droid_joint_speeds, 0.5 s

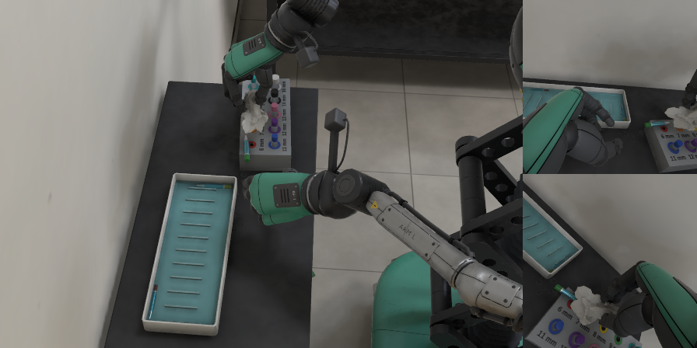R joints 105 25 -116 100 -123 53 -101, 530 -6 103, 1 0 -100, 98 22 1, 8, tips 12 29 125, 24 53 126, 8 52 128, -10 43 56, -22 41 51. L joints 53 74 -76 124 22 -30 114, 476 154 89, 21 -67 -71, -96 -30 0, 10, tips 15 -29 124, 15 -65 126, 6 -44 74, -10 -40 66, -22 -39 60. Torso joints 305. Base. Camera 385 898 960, 9 -65 -75, -99 -13 0

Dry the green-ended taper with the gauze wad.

[-0.07, -0.20, 0.04, -0.24, 0.05, -0.01, -0.04, 1.00, 0.000, 0.000, 0.000, 0.000, 0.000, 0.000, 0.000, 0.000, 0.000, 0.000, 0.000, 0.000, 0.000, 0.000, 0.000, 0.00, 0.00, 0.00, 0.00, 0.00, 0.00, 0.00, 0.89, 0.000, 0.000, 0.000, 0.000, 0.000, 0.000, 0.000, 0.000, 0.000, 0.000, 0.000, 0.000, 0.000, 0.000, 0.000, 0.000, 0.000, 0.000, 0.000]
